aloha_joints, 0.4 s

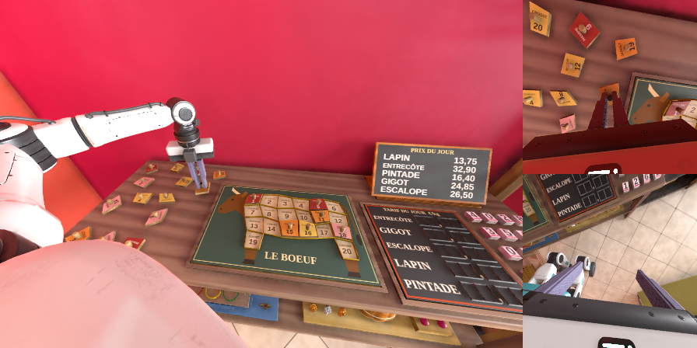R joints -5 115 31 109 -57 103 -149, 335 -382 269, 0 0 -100, 0 -100 0, 128. L joints 94 85 -94 97 90 -90 59, 397 501 53, 0 0 -100, 72 -69 1, 11. Torso joints 266. Base. Head 36 38. Camera 140 51 468, 64 46 -62, 59 -81 0
[1.648, 1.477, -1.649, 1.700, 1.579, -1.563, 1.025, 0.09, -0.082, 2.006, 0.536, 1.910, -1.000, 1.801, -2.595, 1.00, 0.266, 0.000, 0.000, 0.000, 0.628, 0.663]

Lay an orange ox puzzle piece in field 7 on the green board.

[1.720, 1.393, -1.617, 1.777, 1.624, -1.663, 0.748, 0.00, -0.083, 2.007, 0.536, 1.909, -0.999, 1.801, -2.596, 1.00, 0.266, 0.000, 0.000, 0.000, 0.626, 0.663]
